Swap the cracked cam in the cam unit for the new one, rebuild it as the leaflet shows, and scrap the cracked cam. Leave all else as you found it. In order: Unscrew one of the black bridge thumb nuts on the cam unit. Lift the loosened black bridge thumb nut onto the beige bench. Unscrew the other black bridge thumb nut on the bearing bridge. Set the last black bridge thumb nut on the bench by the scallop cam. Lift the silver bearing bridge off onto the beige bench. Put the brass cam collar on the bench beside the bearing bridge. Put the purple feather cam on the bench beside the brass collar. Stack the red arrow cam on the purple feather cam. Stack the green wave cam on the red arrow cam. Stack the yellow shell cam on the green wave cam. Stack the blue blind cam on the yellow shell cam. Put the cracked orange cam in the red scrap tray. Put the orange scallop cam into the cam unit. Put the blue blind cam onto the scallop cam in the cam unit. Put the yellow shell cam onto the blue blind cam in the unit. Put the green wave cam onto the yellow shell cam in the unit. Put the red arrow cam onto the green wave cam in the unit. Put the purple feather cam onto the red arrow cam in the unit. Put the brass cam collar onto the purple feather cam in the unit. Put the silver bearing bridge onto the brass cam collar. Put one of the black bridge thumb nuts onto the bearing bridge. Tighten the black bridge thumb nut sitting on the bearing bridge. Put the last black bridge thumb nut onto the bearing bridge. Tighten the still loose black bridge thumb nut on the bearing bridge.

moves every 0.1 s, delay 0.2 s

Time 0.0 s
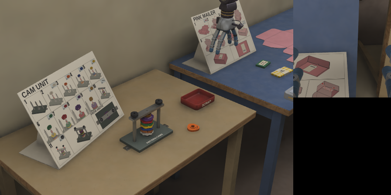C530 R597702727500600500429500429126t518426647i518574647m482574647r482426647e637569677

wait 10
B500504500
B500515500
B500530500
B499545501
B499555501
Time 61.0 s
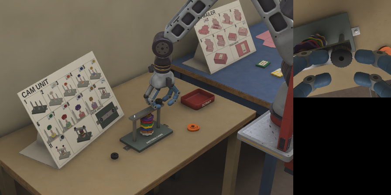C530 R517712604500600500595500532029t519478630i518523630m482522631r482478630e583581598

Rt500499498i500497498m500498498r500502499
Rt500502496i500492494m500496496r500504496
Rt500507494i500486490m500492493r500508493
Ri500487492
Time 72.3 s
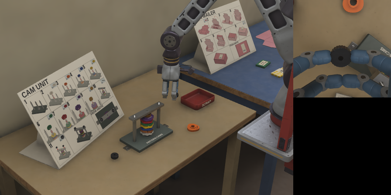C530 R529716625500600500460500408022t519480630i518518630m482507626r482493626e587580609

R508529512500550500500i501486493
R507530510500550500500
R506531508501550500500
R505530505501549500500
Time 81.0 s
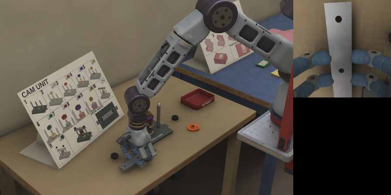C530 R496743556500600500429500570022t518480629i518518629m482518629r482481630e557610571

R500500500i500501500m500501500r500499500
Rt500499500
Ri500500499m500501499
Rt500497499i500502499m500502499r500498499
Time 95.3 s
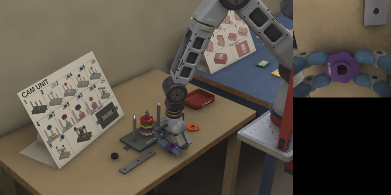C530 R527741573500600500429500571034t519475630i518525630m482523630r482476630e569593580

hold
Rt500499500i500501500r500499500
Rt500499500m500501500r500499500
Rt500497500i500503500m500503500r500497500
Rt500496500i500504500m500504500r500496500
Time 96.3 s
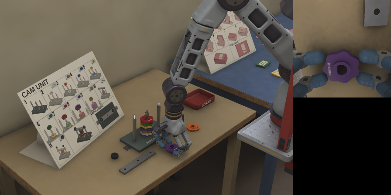C530 R527741573500600500429500571045t519470630i518530631m482530630r482470630e568594580

Rt500498500i500502500m500502500r500498500
Rm500502500
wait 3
R500492500
R500482500
R497471503
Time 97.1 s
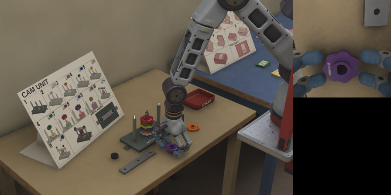C530 R527741573500600500429500571048t519468630i518532631m482532630r482468630e569593580

R492465508
R484461515
R479462521
R473465526
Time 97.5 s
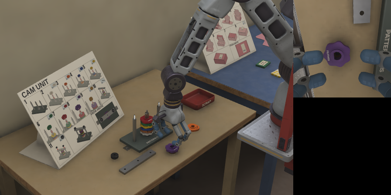C530 R524727576500600500429500570048t519468630i518532631m482532630r482468630e577586583

R471470528
R468475530
R469480530
R474491526
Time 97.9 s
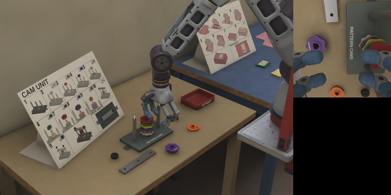C530 R513714588500600500429500571048t519468630i518532631m482532630r482468630e579584590

R481502519
R489515510
R496522504
R500526500
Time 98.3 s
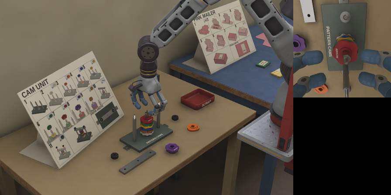C530 R504713596500600500429500571048t519468630i518532631m482532630r482468630e574588594

R501523500
R500517500
R500511500
hold
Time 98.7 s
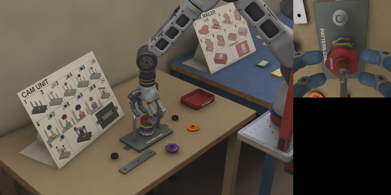C530 R504723596500600500429500571048t519468630i518532631m482532630r482468630e569592594

hold
hold
Rt500503500i500496500m500497500r500503500
Rt500507500i500493500m500493500r500507500
Rt500510500i500490500m500490500r500510500
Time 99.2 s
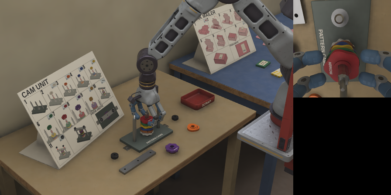C530 R504724596500600500429500571048t519468630i518532631m482532630r482468630e569592594

Rt500511500i500489500m500489500r500511500
Rt500510501i500501500m500501500r500511501
Rt500499499i500497498m500497498r500501499
Rt500501497i500491495m500491496r500505496
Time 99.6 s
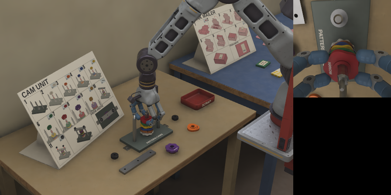C530 R504724596500600500429500571034t519476632i518527632m482526632r482477632e569592594

Rt500503495i500484493m500485493r500507494
Rt500502498i500490497m500491497r500506497
Rt500504498i500491497m500492497r500508497
Ri500490497m500491497r500509496
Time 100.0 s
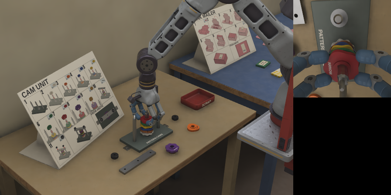C530 R504724596500600500429500571034t519475630i518525630m482524630r482476630e569593594

Rt500506497i500489496m500490496r500510495
hold
R501498499
R501495499
R501490499
R501483499
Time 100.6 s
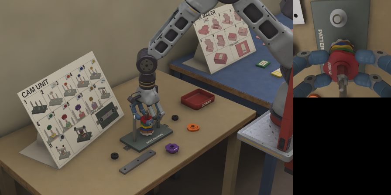C530 R504723596500600500429500571034t519476630i518525630m482524630r482477630e569592594

R501477499
R500474499
R504477496
R512485490t499504498i500492498m500492498r500509496
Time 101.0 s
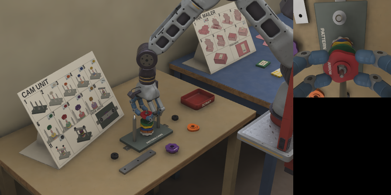C530 R504715596500600500429500571033t519475630i518525630m482524630r482476630e573588594

R521496483t499503499i500494499m500494499r500507497
R527506477
R531514473t500504498i500493498
R532518472
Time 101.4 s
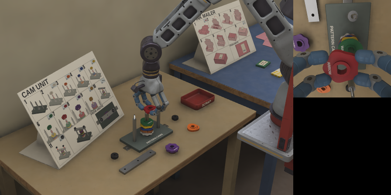C530 R510712591500600500429500571035t518475630i518525630m482524630r482476630e579584591

R531522473
R529525475
R524526480
R517524486
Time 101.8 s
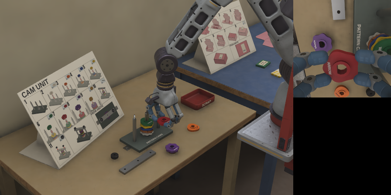C530 R524721578500600500429500570034t518475630i518525630m482524630r482476630e581583585

R510518492
hold
R501502499
hold
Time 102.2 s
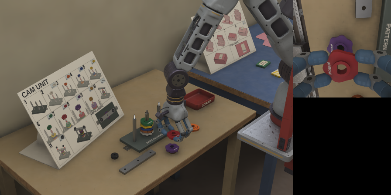C530 R529729574500600500429500571034t518475630i518525630m482524630r482476630e578585582

hold
R498508498
R496516496
R496520496
R497518498
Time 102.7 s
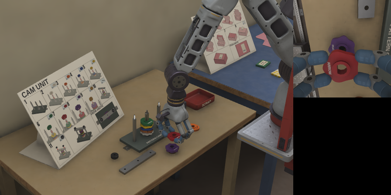C530 R528732574500600500429500571035t518475630i518525630m482524630r482476630e575588581

R498514499
R499509500t500503498i500495498m500495498r500506497
R500504500t500501499i500498499m500498499r500502499
Rt500499500i500501500m500501500r500499500
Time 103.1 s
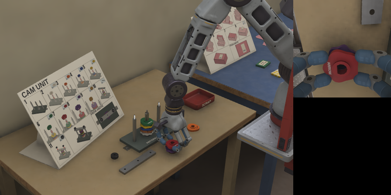C530 R527738573500600500429500570035t518474630i518525630m482524630r482476630e571592580

hold
Rt500499500i500501500m500501500r500499500
Rt500499500i500501500m500501500r500499500
Rt500496500i500503500m500503500r500497500
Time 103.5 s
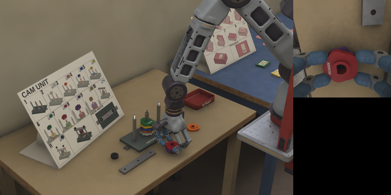C530 R527738573500600500429500571037t518473630i518526630m482525630r482475630e570592580

Rt500495500i500505500m500504500r500496500
Rt500497500i500503500m500504500
hold
Rt500499500i500502500m500503500r500497500
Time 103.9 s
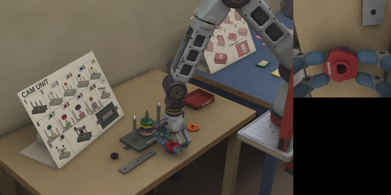C530 R527738573500600500429500571045t518469630i518530631m482529630r482471630e570592580

hold
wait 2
R500492500
R499483501
R496473504
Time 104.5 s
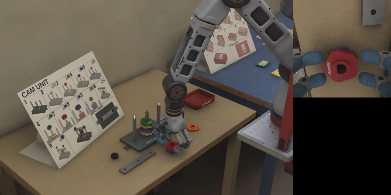C530 R527738573500600500429500571048t518468630i518532631m482531630r482468630e571591580

R490468509
R483465516
R477467522
R473470527
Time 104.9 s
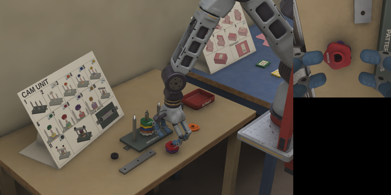C530 R524725577500600500429500570048t518468630i518532631m482532630r482468630e578585584

R471474528
R470478530
R470483529
R475492525500499500500
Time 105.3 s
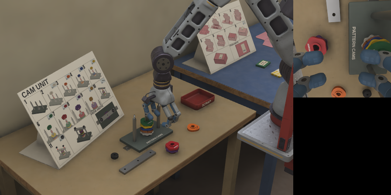C530 R512714588500600500429500571048t518468630i518532631m482532630r482468630e579584590

R482502518
R490516509
R496526503
R500532500
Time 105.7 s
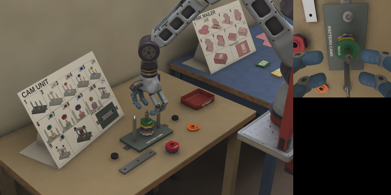C530 R504712596500600500428501570048t518468630i518532631m482532630r482468630e574588594

R501530500
R500522500
R500513500
R500506500
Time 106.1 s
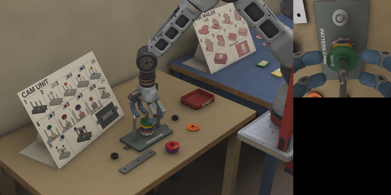C530 R504725596501600500428501570048t518468630i518532631m482532630r482468630e568593594

hold
hold
Rt500501500i500498500m500498500r500501500
Rt500505500i500495500m500495500r500505500
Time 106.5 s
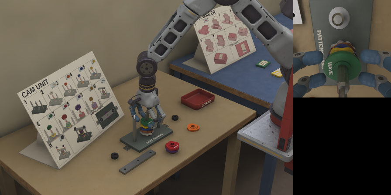C530 R504727596500600500428500570047t518468630i518531631m482531630r482469630e567594595

Rt500508500i500491500m500492500r500508500
Rt500510500i500489500m500490500r500511500
Rt500511500i500488500m500488500r500512500
Rt500500499i500498498m500498499r500501499
Rt500501498i500494496m500495497r500504497
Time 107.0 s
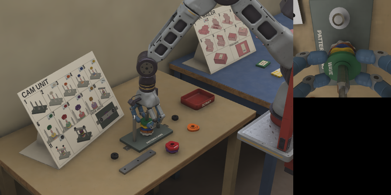C530 R504727596500600500428500570034t518476632i518525632m482524632r482476632e567594594

Rt500504496i500489493m500490494r500509494
Rt500504498i500492497m500493497r500507497
hold
Ri500494498m500495498
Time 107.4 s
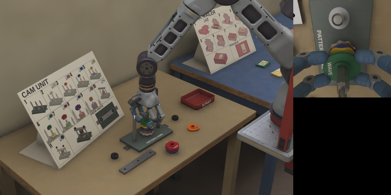C530 R504727596500600500428500570034t518475630i518524630m482523630r482476630e567594595

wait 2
R500496500
R500491500
R500482500
R500475500
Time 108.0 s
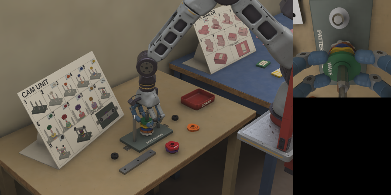C530 R504725596500600500428500570034t518475630i518525630m482524630r482476630e568593594

R500469500
R502470498
R510479491
R521492482
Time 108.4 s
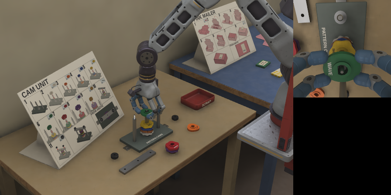C530 R504714596500600500429500570034t518475630i518525630m482524630r482476630e574588594

R530506474
R536516469
R538522467
R537524468
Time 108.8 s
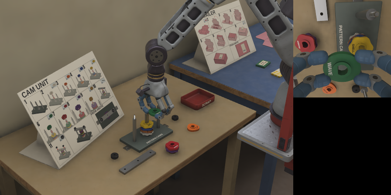C530 R515715586500600500428500570034t518475630i518525630m482524630r482476630e580583589

R531525474
R522523481
R512514490
hold
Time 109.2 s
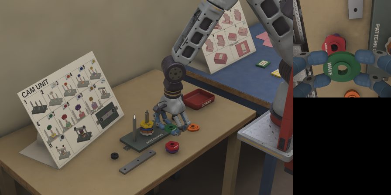C530 R528725575500600500428500570034t518475630i518525630m482524630r482476630e580584583

hold
hold
R498508498
R496517496
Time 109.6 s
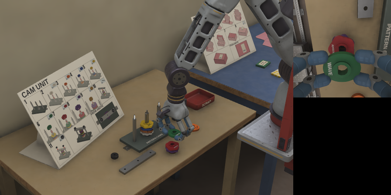C530 R529726574500600500429500570034t518475630i518525630m482524630r482476630e580584583

R496521495
R497519497
R498514499
R499509500t500503499i500495498m500496498r500505498
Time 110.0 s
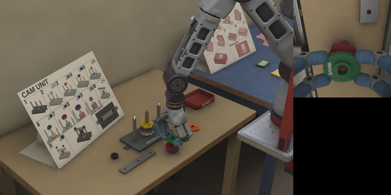C530 R528734573500600500428500570034t518475630i518525630m482524630r482476630e574589581

R500504500t500501500i500498500m500498500r500502500
Rt500499500i500501500m500501500r500499500
R500500500
Rt500499500r500499500
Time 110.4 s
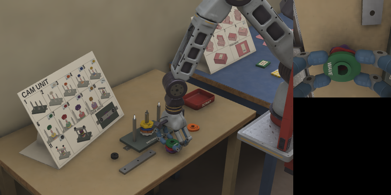C530 R528736573500600500428500570036t518474630i518526631m482525630r482475630e572590581

Rt500499500i500501500m500501500r500499500
Rt500497500i500503500m500503500r500497500
Rt500496500i500504500m500504500r500496500
hold
Rt500499500
